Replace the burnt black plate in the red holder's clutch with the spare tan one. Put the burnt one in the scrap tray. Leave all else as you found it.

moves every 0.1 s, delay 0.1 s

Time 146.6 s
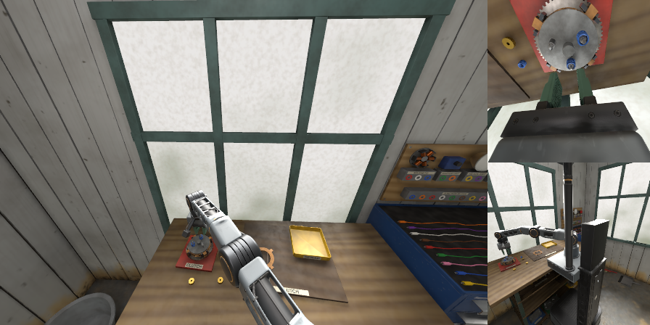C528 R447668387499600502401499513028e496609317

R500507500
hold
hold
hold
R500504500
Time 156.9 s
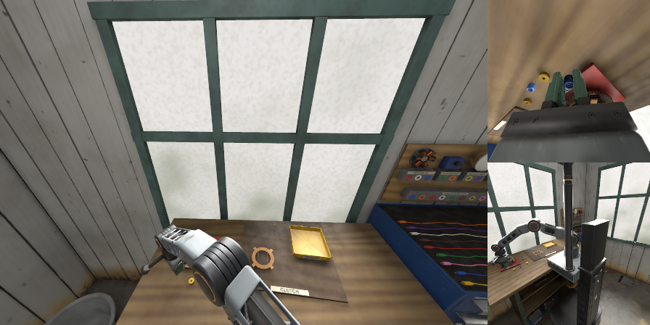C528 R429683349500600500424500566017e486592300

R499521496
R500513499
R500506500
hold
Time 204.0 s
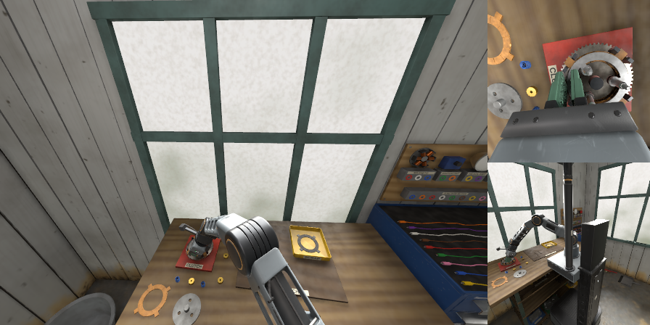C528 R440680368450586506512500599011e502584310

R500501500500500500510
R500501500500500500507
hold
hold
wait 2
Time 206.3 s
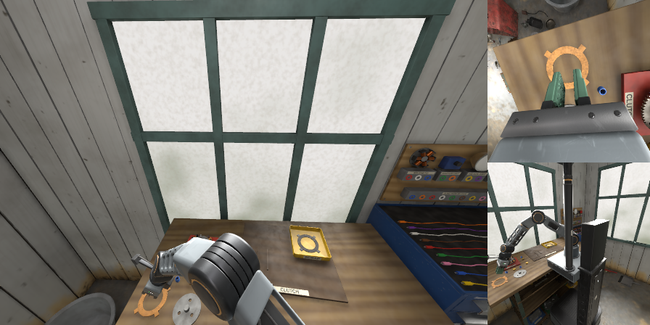C528 R412676328451587506512500599018e490576290

R481523474
R490522486
R497516495
R500508499
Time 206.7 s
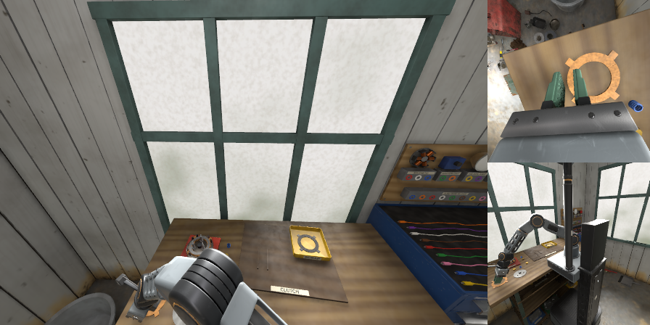C528 R405685319451587506513500599018e482582286

hold
hold
R500500501
R500501501500500500506
R500506500
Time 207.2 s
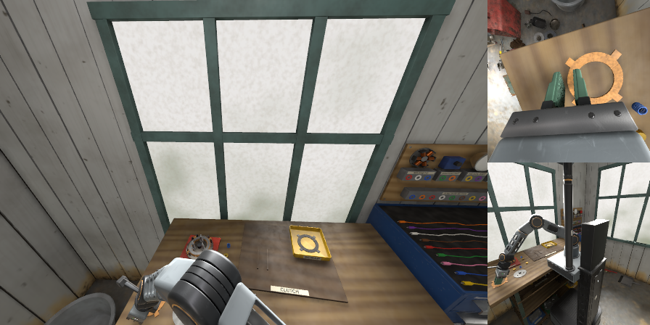C528 R405686319451587506513500599018e482583286

R500511500
R500513500
R501511500
R501506500
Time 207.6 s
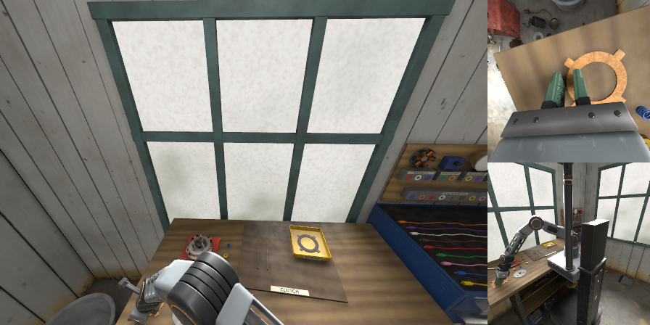C528 R405690319451587506513500599018e481585287

hold
hold
hold
hold
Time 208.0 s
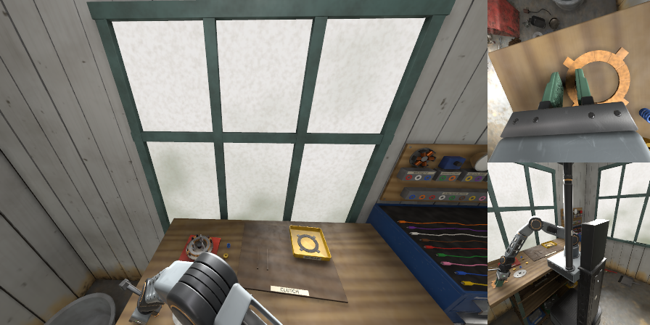C528 R405692319451587506513500599024e480586287

hold
R500500500500500500476
hold
hold
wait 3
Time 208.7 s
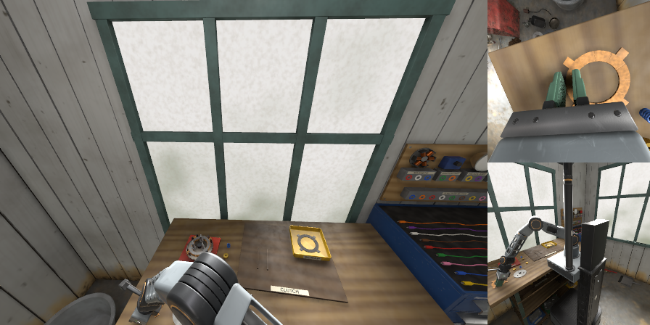C528 R405692319451587506513500599014e480586287

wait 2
R500493500
R500486500
R502480503
R507479509
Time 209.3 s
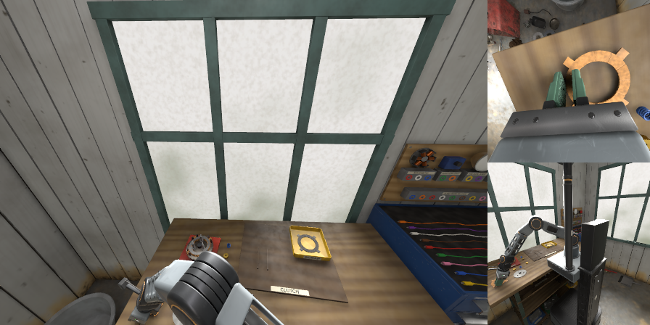C528 R405689319451587506513500599014e481585286

R515479522
R522480533
R528480541
R531479544
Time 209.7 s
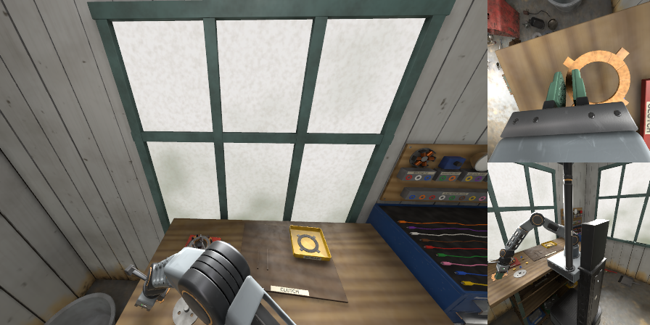C528 R411680327450587506513500599014e487579289

R532478545
R532478546501500500500
R532478546
R531478545
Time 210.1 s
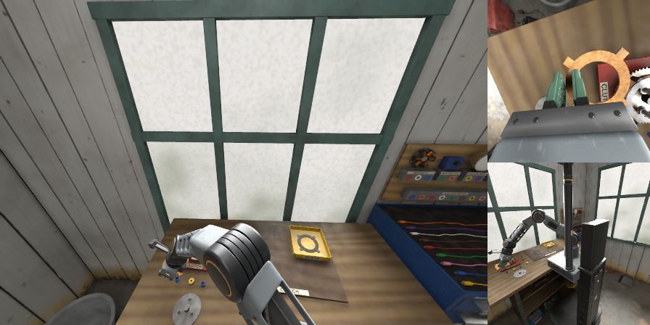C528 R424671345450587506513500599014e496575296

R529479542
R526484538
R521495529
R515506521
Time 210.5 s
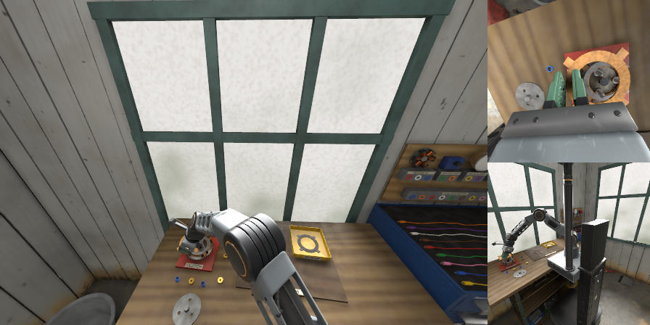C528 R437663364450587506513500599014e505575304

R507512511
R502513504
R501508501
R501503500
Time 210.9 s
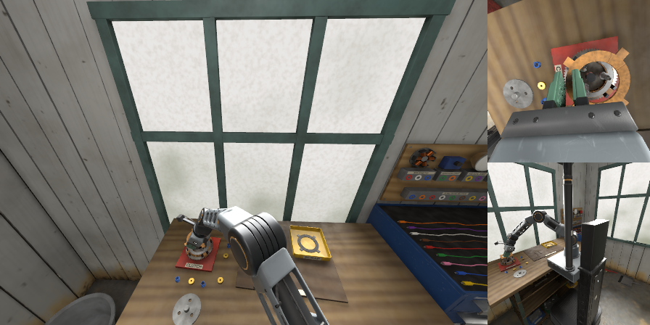C528 R440667368450587506513500599014e505578306

hold
hold
R500504500
R500510500
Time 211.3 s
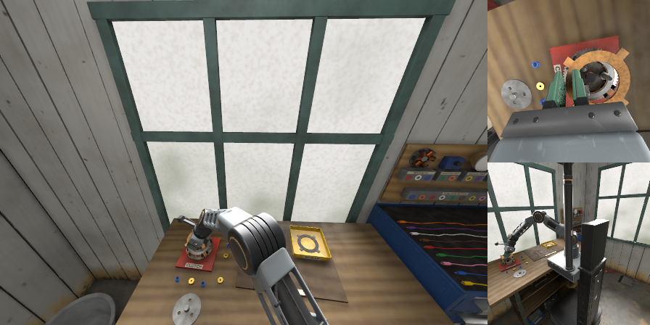C528 R440668368450587507513500599014e505578306

R500517500
R500520500
R500519500
R500514500
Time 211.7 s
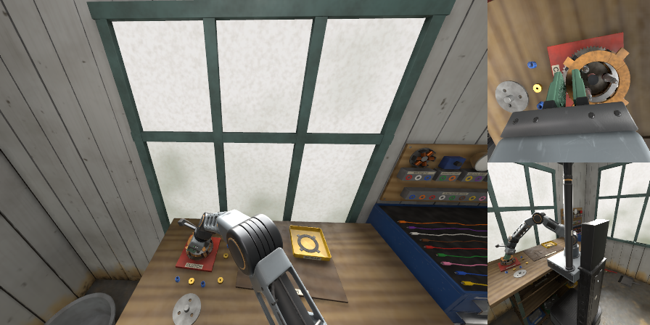C528 R440674368450587506513500599014e503581308

R501510500
R501507500
R500504500
hold
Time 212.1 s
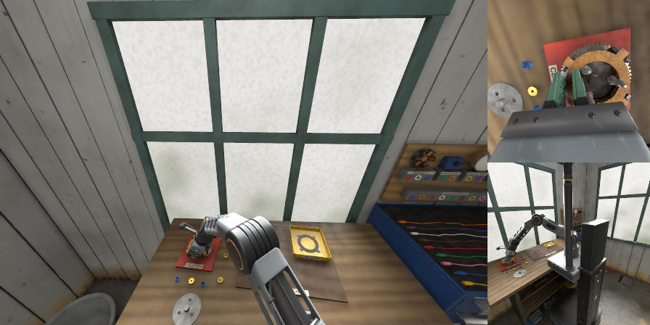C528 R440679368450586506513500599014e503584309

hold
R500501500500500500510
R500501500500500500506
hold
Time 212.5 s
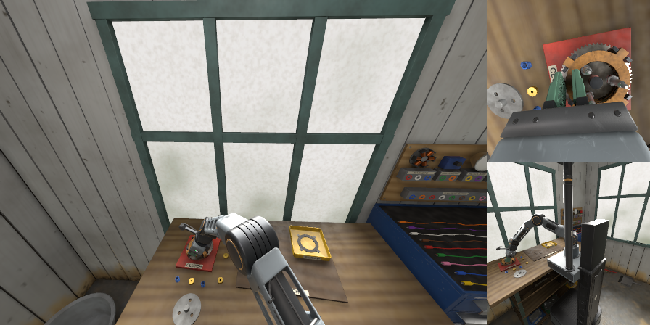C528 R440679368450586507513500599018e502584310

hold
hold
hold
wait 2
R500492500
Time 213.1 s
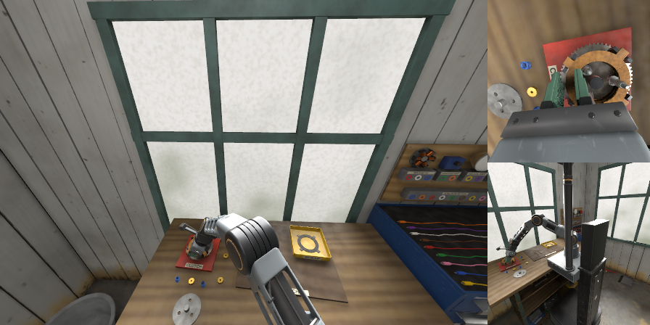C528 R440679368450587507513500599020e502584309

R500482500
R501471498500498499500
R501467494500495498500
R502476484500485495500
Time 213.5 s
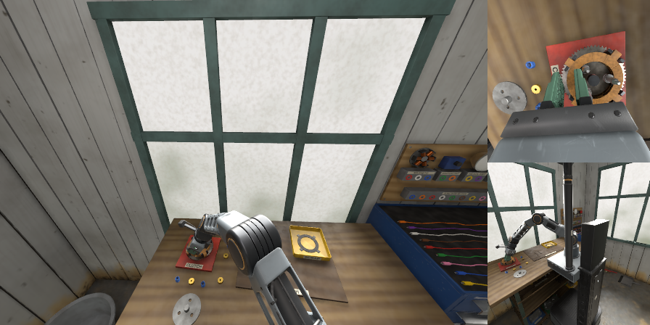C528 R440673368451587506512500599020e504580308

R504490472500474491500
R505504461502462487500
R506513453504454485500
R508517450507451485500
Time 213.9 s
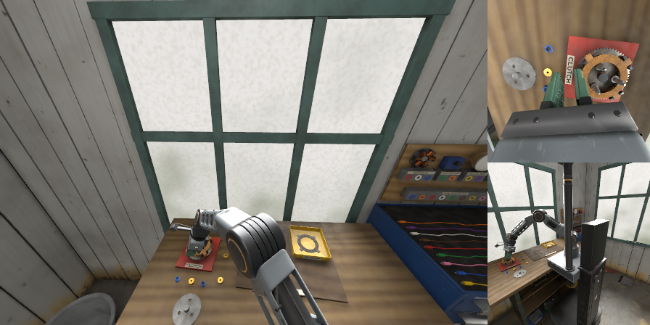C528 R442667358462592492477499597020e503576304

R508517450509451486500
R508516451512451488500
R507517454513452490500
R505522462512458493500
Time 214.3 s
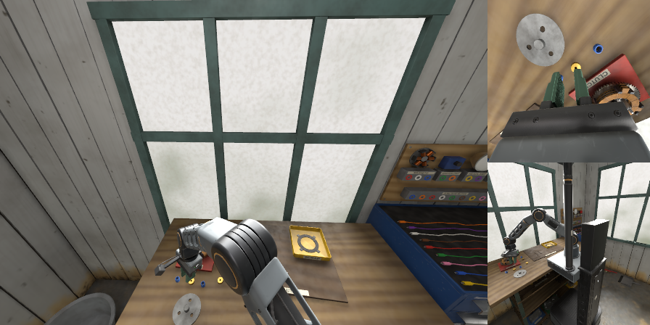C528 R445674337490599487419499559020e498573296

R503525471510468496500
R502524483506481499500
R501518493
R500510499500499500500
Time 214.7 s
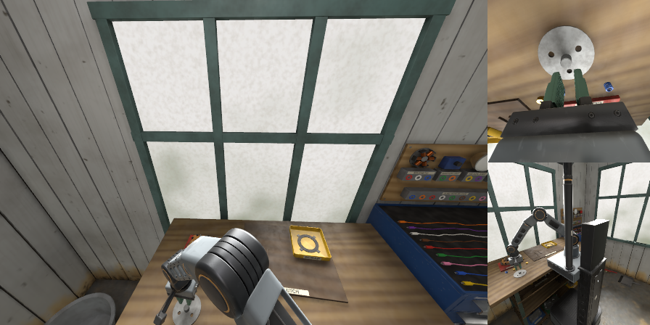C528 R446683324500600500401500514020e493572289

hold
R500500500
hold
R501501500500500500510
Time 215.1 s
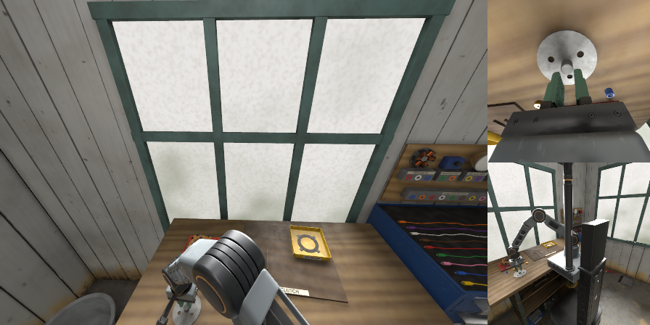C528 R446686324500600500401500513020e492574290

R500506500
R500511500
R500513500
R500510500
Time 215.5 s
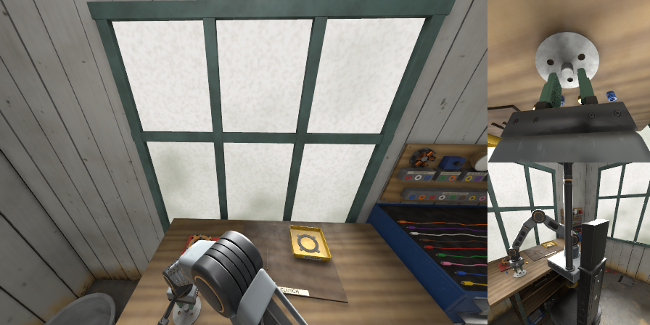C528 R447689324500600500401500513030e491575290

R500506500
hold
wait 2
R500500500500500500470
hold
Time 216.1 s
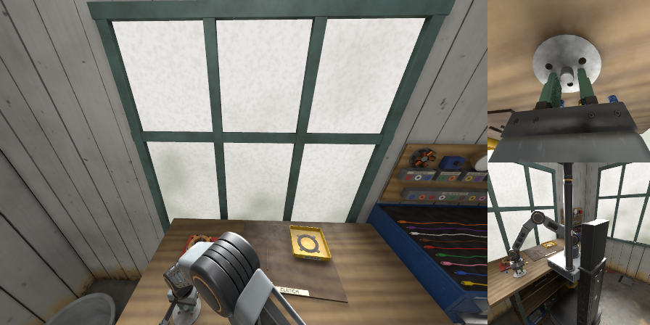C528 R446691324500600500401500513030e490577291

hold
hold
hold
hold
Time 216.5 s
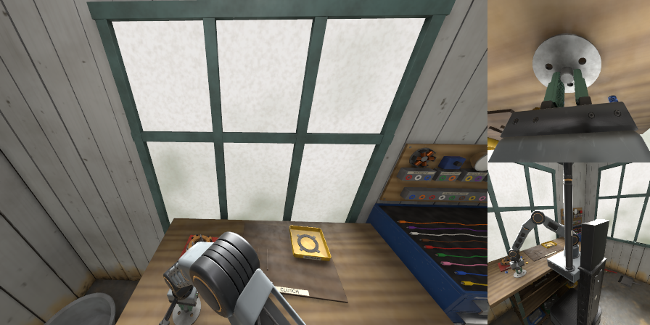C528 R446692324500600500401500513019e490577291

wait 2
R500492501
R500484504
R500477516
R500474530
